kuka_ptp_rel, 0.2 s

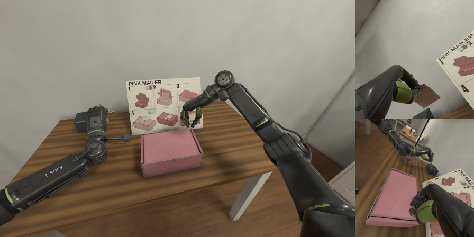R joints 68 37 -39 78 94 -93 -33, 535 -187 980, -9 10 -99, 35 94 7, 4, tips 15 37 124, 21 56 125, 4 57 125, -12 57 122, -27 59 109. L joints 64 38 -76 95 -39 -61 101, 686 177 1005, 93 8 -37, -37 -4 -93, 0, tips 16 -40 124, 21 -51 125, 5 -51 125, -13 -47 121, -28 -49 109. Torso joints 348. Base. Camera 109 -22 1334, 79 -20 -58, -25 -97 0

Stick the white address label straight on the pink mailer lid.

R: PTP_REL {A1 -0.02, A2 -0.02, A3 -0.01, A4 -0.08, A5 -0.02, A6 0.02, A7 -0.08}
R: GRIP(4.4)
L: PTP_REL {A1 -1.02, A2 -2.61, A3 -1.77, A4 4.83, A5 -1.80, A6 -6.41, A7 -2.42}
